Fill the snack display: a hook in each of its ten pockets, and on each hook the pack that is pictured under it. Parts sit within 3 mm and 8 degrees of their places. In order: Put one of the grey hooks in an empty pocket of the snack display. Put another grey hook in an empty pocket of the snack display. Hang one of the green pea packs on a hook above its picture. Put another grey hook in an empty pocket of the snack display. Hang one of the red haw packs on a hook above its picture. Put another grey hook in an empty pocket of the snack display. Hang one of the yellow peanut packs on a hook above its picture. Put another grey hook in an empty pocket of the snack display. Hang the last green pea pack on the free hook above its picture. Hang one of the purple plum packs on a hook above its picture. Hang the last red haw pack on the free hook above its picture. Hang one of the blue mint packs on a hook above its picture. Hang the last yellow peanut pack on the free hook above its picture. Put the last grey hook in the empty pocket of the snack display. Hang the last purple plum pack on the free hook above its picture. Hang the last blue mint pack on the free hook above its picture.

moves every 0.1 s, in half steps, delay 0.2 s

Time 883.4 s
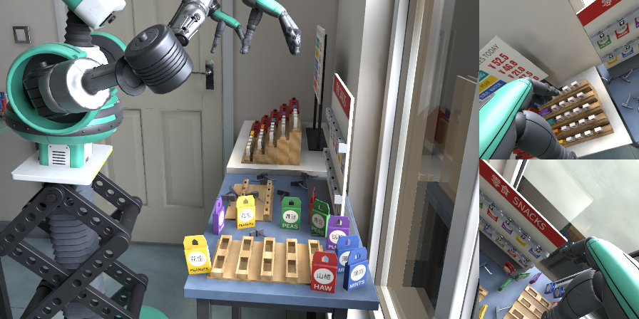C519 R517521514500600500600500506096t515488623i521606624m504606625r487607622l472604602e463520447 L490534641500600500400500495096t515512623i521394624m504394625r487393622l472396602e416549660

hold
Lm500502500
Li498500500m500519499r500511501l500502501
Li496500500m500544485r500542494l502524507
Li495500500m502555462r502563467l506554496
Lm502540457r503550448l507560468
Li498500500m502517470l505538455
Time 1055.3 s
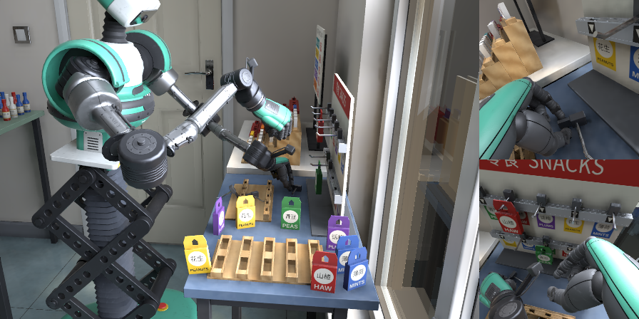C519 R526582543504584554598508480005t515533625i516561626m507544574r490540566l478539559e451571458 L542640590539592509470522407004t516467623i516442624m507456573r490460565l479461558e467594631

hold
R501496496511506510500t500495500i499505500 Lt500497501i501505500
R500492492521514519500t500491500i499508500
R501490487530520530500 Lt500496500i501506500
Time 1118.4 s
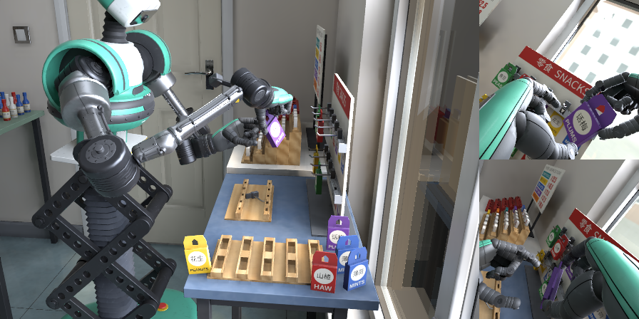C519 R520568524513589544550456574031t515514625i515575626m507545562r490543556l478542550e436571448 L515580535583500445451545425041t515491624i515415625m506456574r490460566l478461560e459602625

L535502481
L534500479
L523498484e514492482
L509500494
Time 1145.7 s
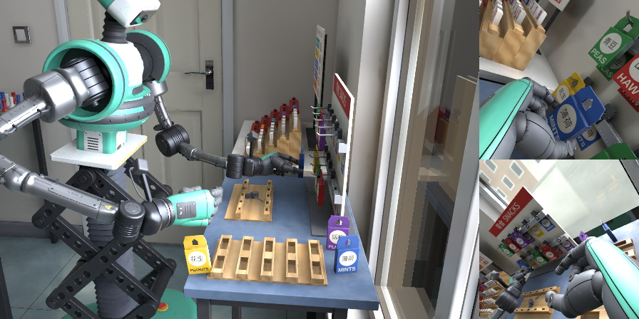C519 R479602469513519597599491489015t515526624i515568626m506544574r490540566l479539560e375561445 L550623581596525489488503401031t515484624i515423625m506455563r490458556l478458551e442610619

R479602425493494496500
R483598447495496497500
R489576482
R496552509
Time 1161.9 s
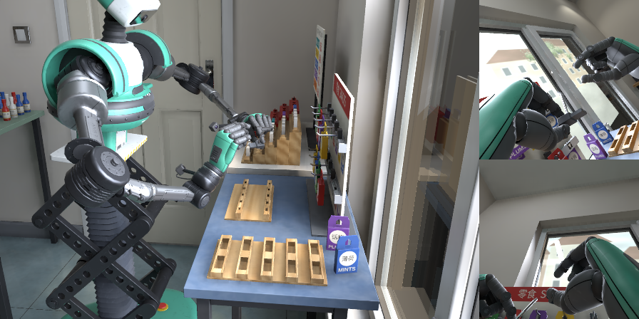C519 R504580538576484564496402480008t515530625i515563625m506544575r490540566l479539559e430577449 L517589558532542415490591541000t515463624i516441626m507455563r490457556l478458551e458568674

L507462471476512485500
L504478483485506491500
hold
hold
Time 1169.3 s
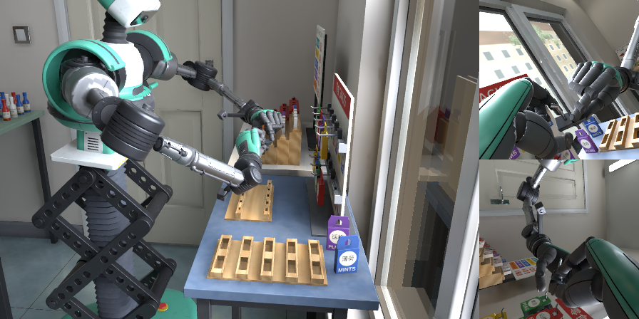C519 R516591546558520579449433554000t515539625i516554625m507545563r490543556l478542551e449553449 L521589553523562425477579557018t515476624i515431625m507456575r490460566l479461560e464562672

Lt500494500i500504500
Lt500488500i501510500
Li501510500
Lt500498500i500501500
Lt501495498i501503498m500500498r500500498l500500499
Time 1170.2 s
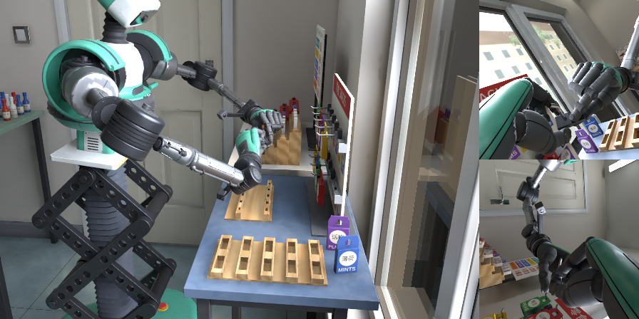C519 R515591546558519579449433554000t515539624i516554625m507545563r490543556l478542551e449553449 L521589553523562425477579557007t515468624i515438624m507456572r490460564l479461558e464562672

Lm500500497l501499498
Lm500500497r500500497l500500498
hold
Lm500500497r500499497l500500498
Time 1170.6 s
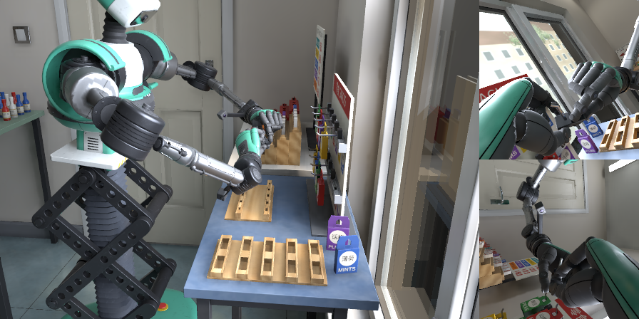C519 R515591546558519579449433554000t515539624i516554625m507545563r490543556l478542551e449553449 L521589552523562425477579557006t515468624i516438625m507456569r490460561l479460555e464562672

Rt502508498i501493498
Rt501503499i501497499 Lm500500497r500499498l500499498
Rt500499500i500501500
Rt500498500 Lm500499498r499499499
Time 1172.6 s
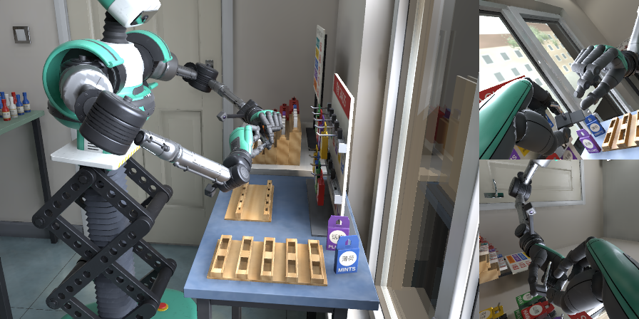C519 R511583534567525569467426559008t515530625i516563626m506543574r491540565l479539560e433546440 L523590547532564430484576563007t515468624i516438625m507455563r490458556l478458551e467565668

R544440462508540533500 L529512443530490455500
R559448465508540531500 L535516450532490455500
R568456465508540531500 L536518454533490457500
R569462469507538529500 L537518460531492459500
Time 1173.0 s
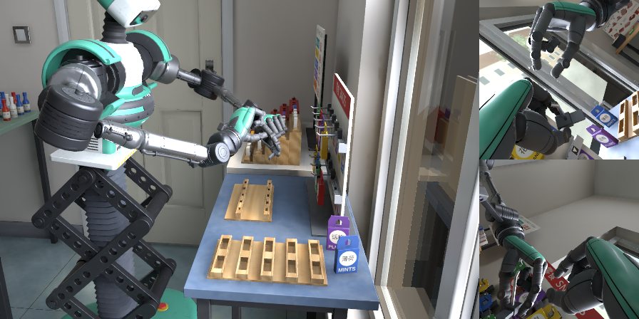C519 R517572526576537553497419559008t515530625i516563626m506543574r491540566l479539560e422544436 L528592537552564444499566575007t516468624i516438625m507455563r490457556l478458551e473570658

R567470471506534525500 L537516466529492460500
R558476477505526519500 L540520470532492461500
R549482482504520516500 L544520471533492459500
R532488488502512508500 L548522470536492460500
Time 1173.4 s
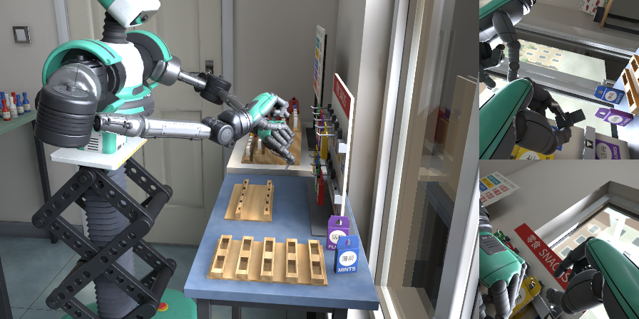C519 R531565520579550537527419552008t515530625i516563626m506543574r491540566l479539560e425543437 L537596530572557461510546588007t516468624i516438625m507455563r490457556l478458551e479571647

R513496495501506504500 L552524471537492460500
L557522472538490462500
L560522475537492464500
L555518482528494472500
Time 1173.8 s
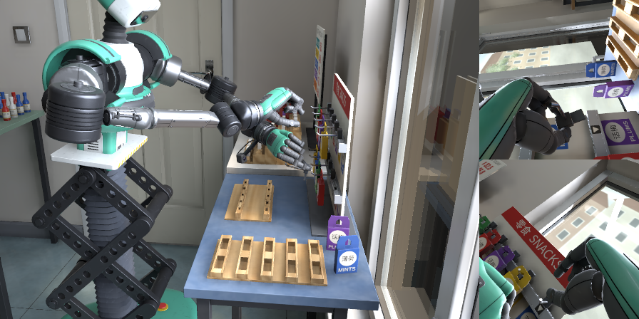C519 R536563518578554532535420548008t515530625i516563626m506543574r491540566l479539560e427542437 L548600524588543479514519597007t516468624i516438625m507455563r490457556l478458551e484570635

L549512490517496484500
L530508497507498494500
L512502499
hold
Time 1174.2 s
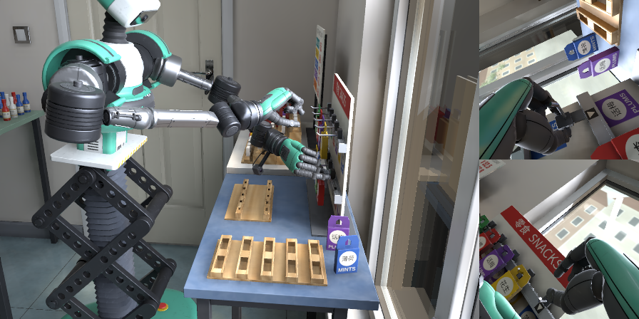C519 R536563517578554532535420548008t515530625i516563626m506543574r491540566l479539560e427542437 L559603521595530489512500599007t516468624i516438625m507455563r490457556l478458551e487569626

R500498500 L500498500500500500500
hold
hold
L504498499498498500500
L508496498496498501500
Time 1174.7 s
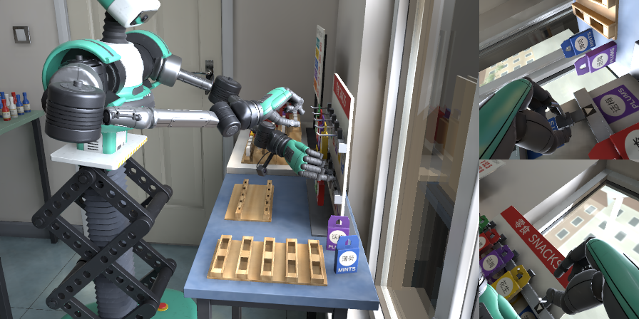C519 R536563517578554532535420548008t515530625i516563626m506543574r491540566l479539560e427542437 L560603521595530489512499599007t516468624i516438625m507455563r490457556l478458551e487569626

L511494495496498501500
L511494495496498501500
L509494496497498503500
L510496498497498503500
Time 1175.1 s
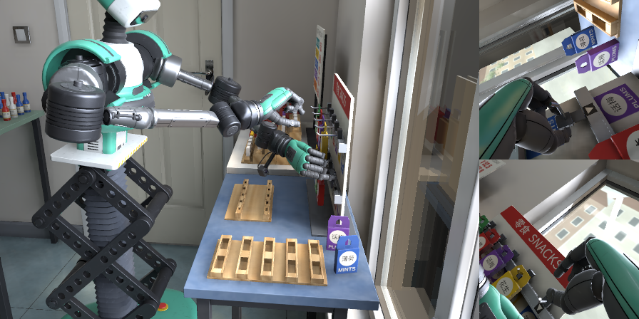C519 R536563517578554532535420548008t515530625i516563626m506543574r491540566l479539560e427542437 L562603520595531490510501599007t516468624i516438625m507455563r490457556l478458551e487569624

L508496498498498500500
L506502499
L504506499
L502510500
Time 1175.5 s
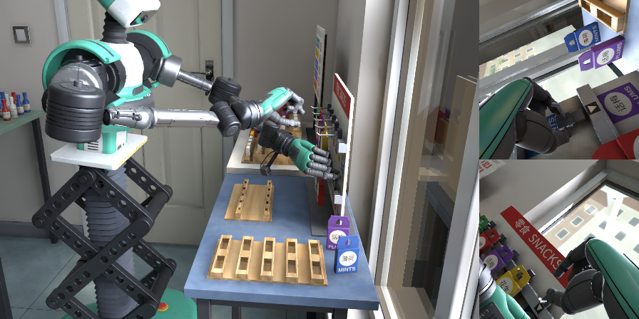C519 R536563517578554532535420548008t515530625i516563626m506543574r491540566l479539560e427542437 L563602520594531491509503600007t516468624i516438625m507455563r490457556l478458551e487569623

L500510500
L500512500
L500512500
L500512500
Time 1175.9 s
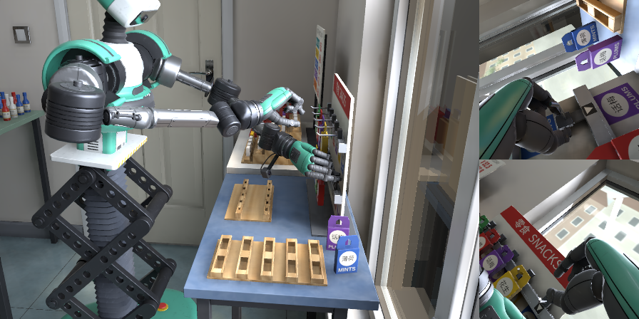C519 R536563517578554532535420548008t515530625i516563626m506543574r491540566l479539560e427542437 L564605520594531491509503600007t516468624i516438625m507455563r490457556l478458551e486571622

L500510500
L500512500
L500512500
L500510500
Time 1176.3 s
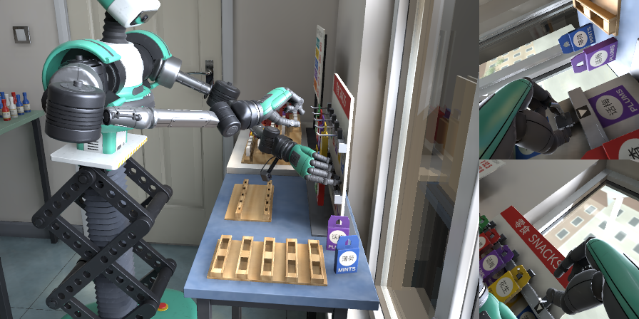C519 R536563517578554532535420548008t515530625i516563626m506543574r491540566l479539560e427542437 L564607520595531491509503600007t516468624i516438625m507455563r490457556l478458551e485573622

hold
hold
hold
Lt501493498i501506498
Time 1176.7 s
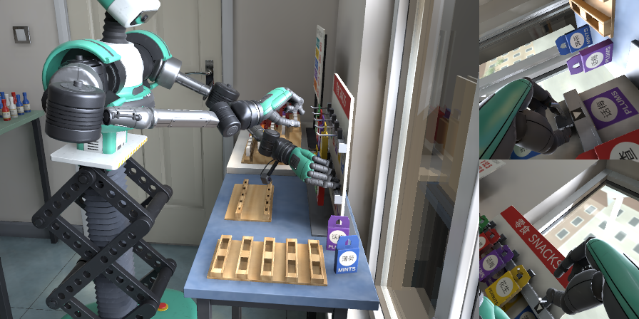C519 R536563517578554532535420548008t515530625i516563626m506543574r491540566l479539560e427542437 L564608520595531491509503600007t516468624i516438625m507455563r490457556l478458551e485574622

Lt500499500i500501500
Lt500501500i500499500
Lt500502500i500499500
Lt500502500i500498500
Lt500503500i500498500
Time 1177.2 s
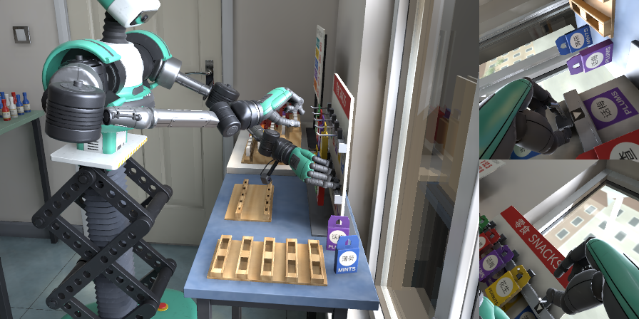C519 R536563517578554532535420548008t515530625i516563626m506543574r491540566l479539560e427542437 L564608520595531491509503600010t515470624i516436625m507455563r490457556l478458551e485574622

Lt500507500i500495500m500501504r500501502l500501501
Lt500508500i500496500m500502507r500500504l501502505
Lt500507500m500502507r500501503l500501504
Lt499505500i499499500m499500506r500502506l500501503
L494492501l500500502
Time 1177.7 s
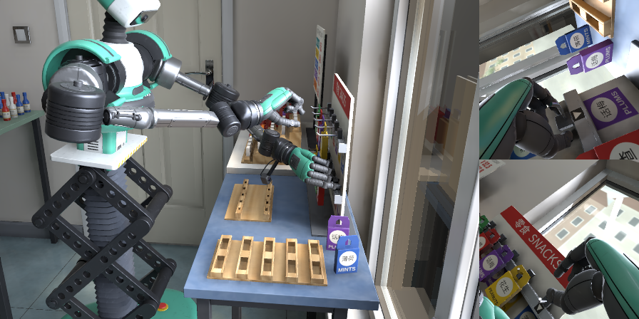C519 R536563517578554532535420548008t515530625i516563626m506543574r491540566l479539560e427542437 L564608520595531491509503600018t515476624i516431625m507457568r490458559l478460554e485574622

L484478502500500502500t500501500i500499500m500499503r500501505l501501505
L471468491500502508500t500493499i500504499m500500501l501500503
L459468467503504520500t501488498i501509498m500500498r500500499l501500500
L456484439508504533500t500499500i500499500m500500501r500500501l501500501e530422454
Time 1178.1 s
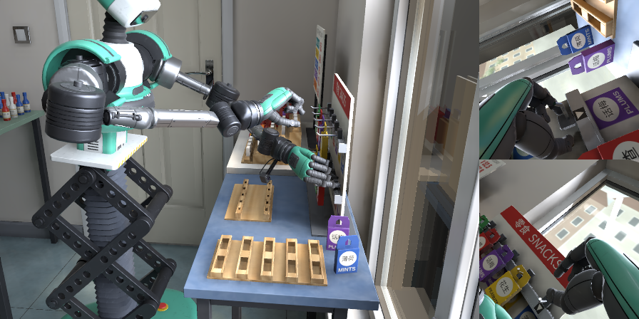C519 R536563517578554532535420548008t515530625i516563626m506543574r491540566l479539560e427542437 L561605519594533490509503600020t515478624i515431625m506456573r490460565l478461559e486571623

L465506416510506541500t500498500i500502500m500500501r501500500l501500500e526414415
L478530411511506543500t499505501i499495501m500500502r500500502l500500501e513426394
L487550421510506541500t500503501i499497501l500500501e498448391
L492554442506506533500e486480411
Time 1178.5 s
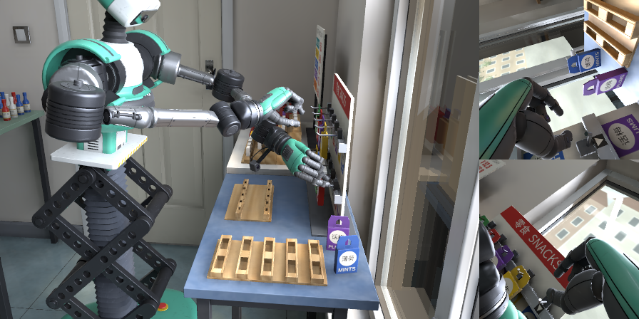C519 R536563517578554532535420548008t515530625i516563626m506543574r491540566l479539560e427541438 L554605506584553489512501599014t515473624i516433624m506457574r490460565l479461559e490556609

L495548470503504522500e485510446
L496536491501502512500e488520476
L498520500499500506500e494516493
L500504500
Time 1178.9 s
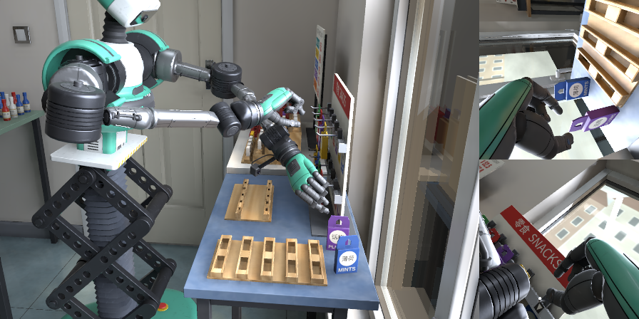C519 R536563517578554532535420548008t515530625i516563626m506543574r491540566l479539560e427542437 L552616496572569489515500599019t515476624i515430625m506457574r490460567l479461560e488556596

hold
hold
hold
hold
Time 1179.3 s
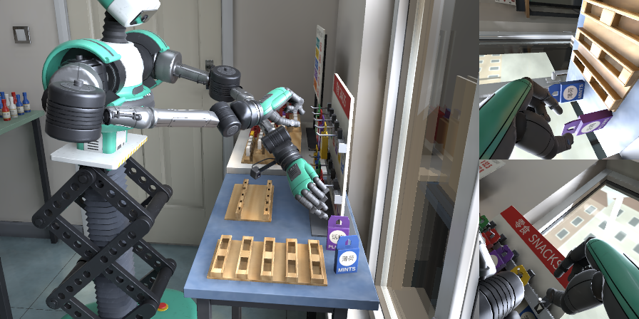C519 R536563517578554532535420548008t515530625i516563626m506543574r491540566l479539560e427541438 L552618496571570489515500599019t515477624i515430625m506457574r490460567l479461560e488556596

hold
L498502500
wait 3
L503502497t500494500i500505500
L509506494e492512485
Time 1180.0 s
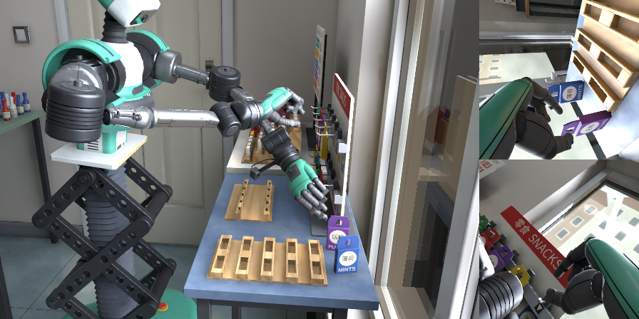C519 R536563517578554532535420548008t515530625i516563626m506543574r491540566l479539560e427541437 L552618496571570489515500599018t515476624i515430625m506457574r490460567l479461560e488557596

L510510491500498500500t500498500i500503500e489518482
L513510493t500495499i500505499r500500499l500500499e489518482
L513512495498498500500t500499500i500502500l501500500e489516480
L517512496t500496499i500504499e486516477
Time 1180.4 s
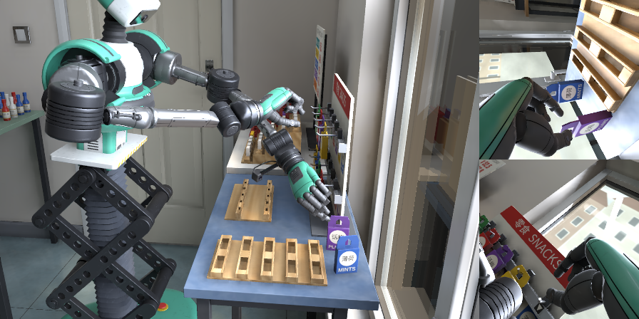C519 R536563517578554532535420548008t515530625i516563626m506543574r491540566l479539560e427542437 L553620495570570490514500599011t515471624i515435625m506457574r490460566l479461560e486559593

L517514496500500500500t500493498i501507498m500500497r500500497l500500498e483516473
L514516497t500501500i500499500m500500501r500500501l499500500e483516473
L510510498m500500501r500500501l500500501e490510484
hold
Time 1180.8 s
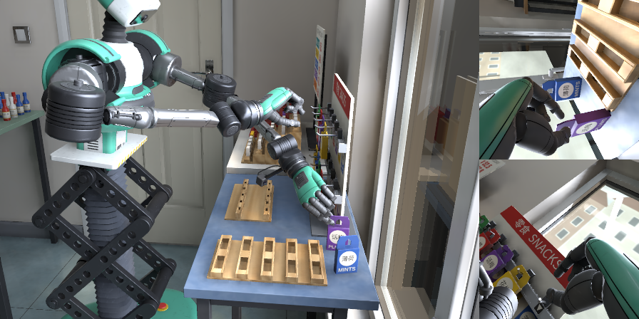C519 R536563517578554532535420548008t515530625i516563626m506543574r491540566l479539560e427541437 L557623494570570490514501599003t515466623i516440624m506457573r490460565l478461558e483562588

hold
hold
hold
hold
Rt500498500i500502500 Lt500498500i500501500
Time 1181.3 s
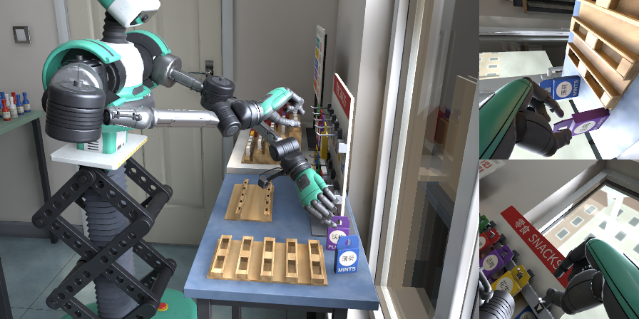C519 R536563517578554532535420548008t515530625i516563626m506543574r491540566l479539560e427542437 L557624494570570490514501599009t515470624i515436625m506457574r490460566l479461560e482563587

Rt500492500i500507500 Lt500496500i500504500
Rt500487500i500513500 Lt500496500
Rt500484500i499516500 Lt500496500i500504500
Rt500484500i499516500 Lt500497500i501504500
Lt500497500i501504500
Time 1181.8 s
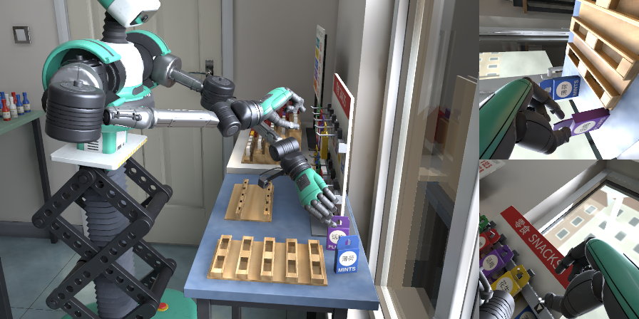C519 R536563517578554532535420548026t515518625i515576626m506543574r491540566l479539560e427542437 L557624494570570490514501599003t515466624i516440625m506457574r490460566l479461560e482563587

Lt500497500i501504500
Lt500496500i500504500
Li500504500
Lt500496500i500504500
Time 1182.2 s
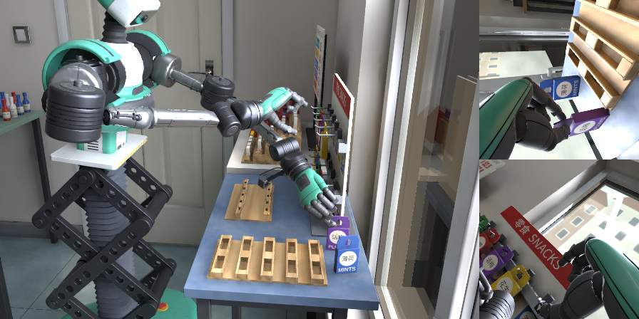C519 R536563517578554532535420548042t515507625i515586626m506543574r491540566l479539560e427542437 L557624494570570490514501599000t515462624i516445625m506457574r490460566l479461560e482563587

Lt499499500
Re498512500 Lt500496498i501504498m500500499r500500499l500500499
Lt501493497i501506497m500500497r500500497l500500497
Re496524501 Ll501500497
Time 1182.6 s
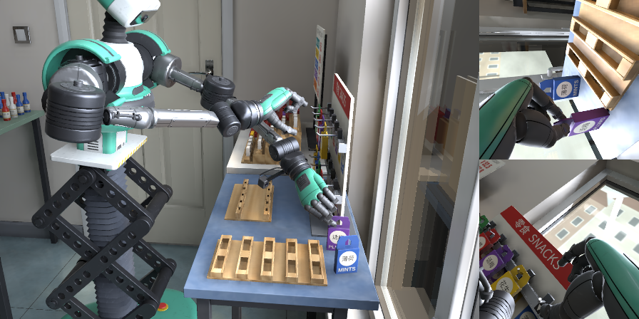C519 R536563517578554532535420548043t515507625i515586626m506543574r491540566l479539560e427542437 L557624494570570490514501599000t515461624i516447626m506457574r490460566l479461560e482563587

Li501506498m500500497r500500497
Re496526501 Li501507498m500500497r500500497l501499498
Re496526501 Lm500500497l500500498
Re497528503 L500500502m500500497r500500497l500500498
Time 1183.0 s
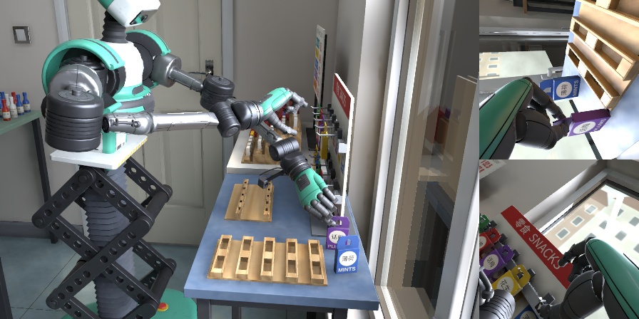C519 R536563517578554532535420548043t515507625i515586626m506543574r491540566l479539560e426546437 L557624494570570490514501599000t515460624i516447625m506456570r490460562l479461556e482563587

R498486500503496503500 Lm500500497r500500497l500500498
R494472499505488513500
R479466497510478524500 Lm500499498r500499498l500499498
R460472495512468534500
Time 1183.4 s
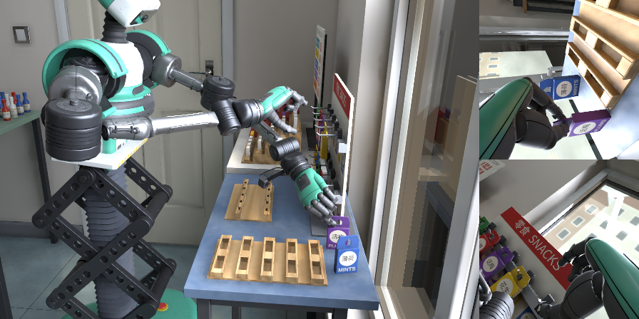C519 R536561517575556535537421548043t515507625i515586626m506543574r491540566l479539560e425549437 L557624494570570490514501599000t515460624i516447625m506456566r490460559l479460554e482563587

R449490494516464541500
R447502494516462541500 Lm500500499r500498499l500499500
R450510496516462541500
R452516497517460543500
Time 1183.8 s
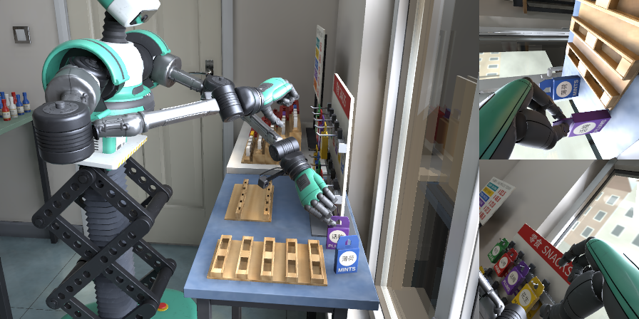C519 R525559517548568556545426550043t515507625i515586626m506543574r491540566l479539560e421551437 L557624494570570490514501599000t515460624i516447625m506455565r490459558l478459552e482563587

R454522499524466539500
R454528499532476531500
R456532496543488522500 L498488500
R456536496551498514500 L498472500500502500500e508496517
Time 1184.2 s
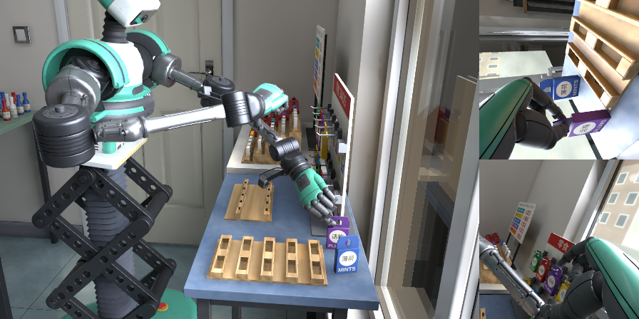C519 R513564518514562577553430548043t515507625i515586626m506543574r491540566l479539560e420553437 L557624494570570490514501599000t515460624i516447625m506455565r490457557l478459552e482563587

R460542497556506511500 L492452510500510498500e522492546
R463548501558510510500 L478440528497522497500
R469552501558510510500 L461438549497532495500
R474554504558510510500 L443452568497540495500
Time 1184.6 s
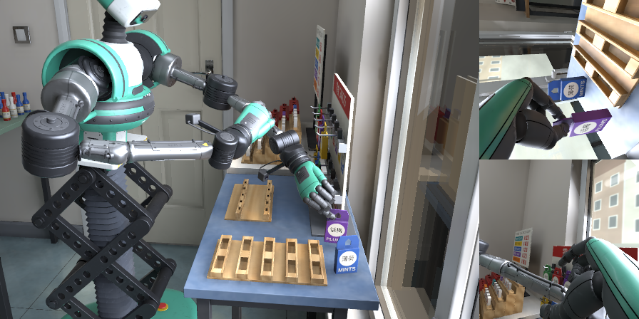C519 R506570517513534593559422521043t515507625i515586626m506543574r491540566l479539560e413558437 L555615496571569484521501598000t515460624i516447625m506455565r490457557l478459552e486561596

R481556505555514513500 L435468578497544495500
R483558506547518515500e485558522 L431480579497546495500
R485556508534528520500 L430488577497546495500
R489554507519538528500 L430492577497548495500
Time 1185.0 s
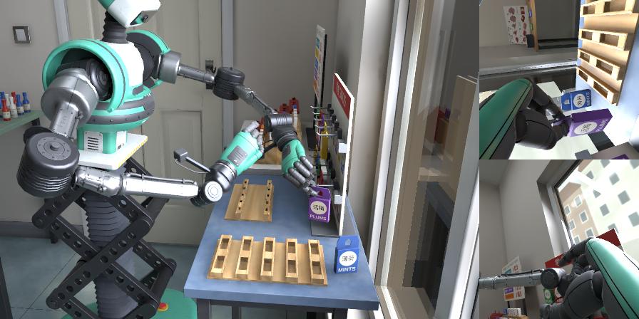C519 R502579518521499598566426486043t515507625i515586626m506543574r491540566l479539560e409570441 L544607509567564463548502588000t515460624i516447625m507455565r490457557l478459552e490560622

R492552510511544536500 L431492579497548495500
R496552509507546537500 L431492579494548493500
R500552510507546537500 L434492576494544493500
R505554511507546537500 L438494573497540495500
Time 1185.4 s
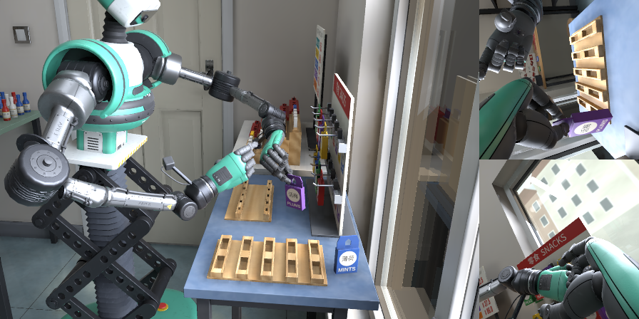C519 R502590519548497587572444458043t515507625i515586626m506543574r491540566l479539560e400575444 L529605524555560441573500568000t515460624i516447625m506455565r490457557l478459552e484567640

R507554513507546537500 L447494560497530497500
R509554512505546536500e445578579 L460496545498522499500
R514554513505546536500e460578590 L474498527500514500500
R518554516505546536500e478576596 L489500513
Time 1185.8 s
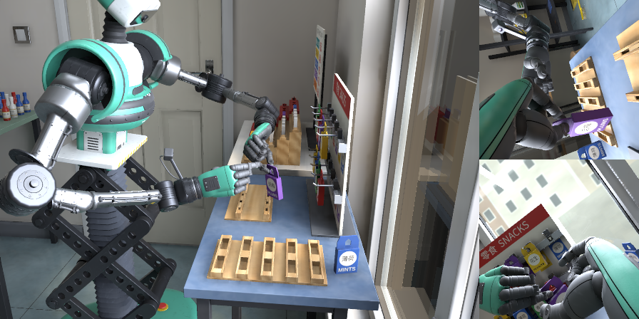C519 R504601521573508568566465433043t515507625i515586626m506543574r491540566l479539560e389589456 L518603536543556429586498551000t515460624i516447625m507455565r490457557l478459552e478570651

R523550519506540532500
R526538520504532526500
R520522516502520518500
R510508508
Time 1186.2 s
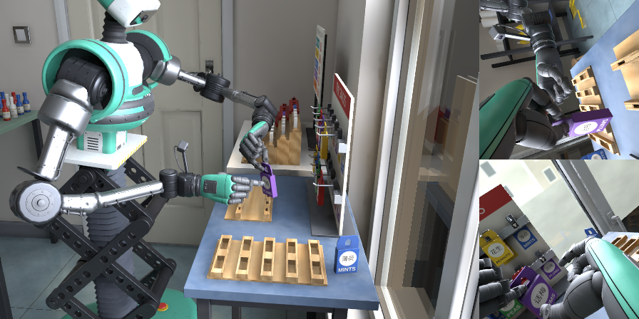C519 R510612524586524545549482415043t515507625i515586626m506543574r491540566l479539560e387602474 L517603538541556428587498549000t515460624i516447625m507455565r490457557l478459552e477570652

hold
hold
hold
R502500501
